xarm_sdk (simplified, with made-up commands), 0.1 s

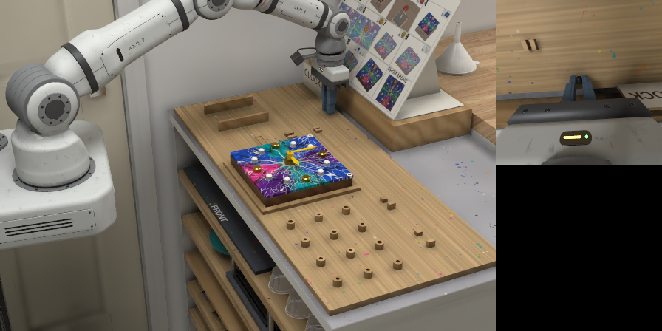R 732 258 30, -1 -1 -100, -16 99 0, 12. Base. Camera 115 -1494 952, 20 84 -51, 97 -24 -2
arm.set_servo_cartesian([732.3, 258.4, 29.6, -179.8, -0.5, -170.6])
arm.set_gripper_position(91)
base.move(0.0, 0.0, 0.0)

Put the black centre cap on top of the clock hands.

arm.set_servo_cartesian([718.5, 236.9, 47.9, -179.8, -0.5, -170.6])
arm.set_gripper_position(0)
base.move(0.1, 0.0, 0.0)
